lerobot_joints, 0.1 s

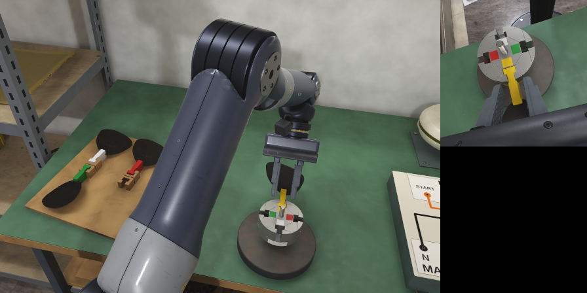R joints 1 52 65 -12 98 -18, 490 -52 108, -57 -19 -80, -32 95 0, 30. Torso joints 508. Base. Camera -50 -201 692, 66 38 -65, 51 -86 2
{"j1.pos": 1.0, "j2.pos": 52.5, "j3.pos": 64.7, "j4.pos": -11.7, "j5.pos": 97.6, "j6.pos": -17.8, "grip.pos": 27, "t1.pos": 507.6, "forward.pos": 0.0, "left.pos": 0.0, "turn_left.pos": 0.0}

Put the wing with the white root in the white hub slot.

{"j1.pos": 0.3, "j2.pos": 50.4, "j3.pos": 64.6, "j4.pos": -11.8, "j5.pos": 99.8, "j6.pos": -18.3, "grip.pos": 42, "t1.pos": 507.7, "forward.pos": -0.1, "left.pos": 0.0, "turn_left.pos": 0.0}
